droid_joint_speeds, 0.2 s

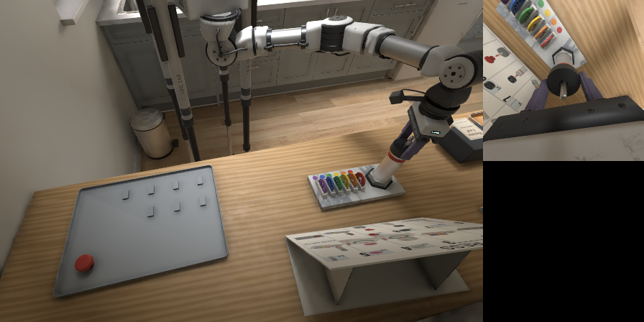R joints -60 98 83 66 86 100 125, 804 284 1062, 0 0 -100, -75 66 0, 58. Torso joints 685. Base. Camera 979 -298 1533, -56 27 -78, 45 89 -1

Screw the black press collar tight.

[0.00, 0.00, 0.00, 0.00, 0.00, 0.00, 0.01, 0.31, 0.000, 0.000, 0.000, 0.00]
